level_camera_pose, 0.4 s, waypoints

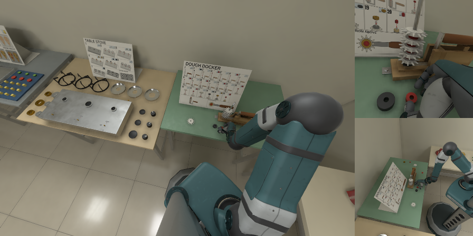R 308 757 325, -31 88 35, 76 0 65, 18, tips 17 24 106, 17 70 108, 6 43 74. Base. Head 50 62. Camera 763, 0 88 47, 100 0 0
R577689331469588535576500565018t500500500i500500500m500500500 B500500500 E500500

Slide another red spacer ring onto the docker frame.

R577692332469588535576500565019
